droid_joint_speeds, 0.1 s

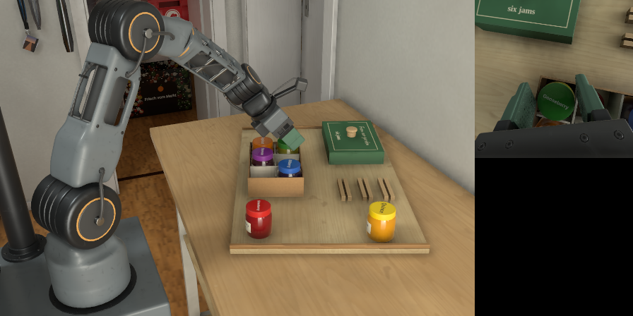R joints -29 23 105 131 -26 73, 563 211 87, 62 -3 -78, -6 -100 0, 55. Torso joints 398. Camera 77 -798 613, 29 84 -46, 94 -35 -4

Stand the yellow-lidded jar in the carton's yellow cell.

[0.00, -0.07, -0.03, 0.15, -0.07, -0.16, 0.41, 0.001]
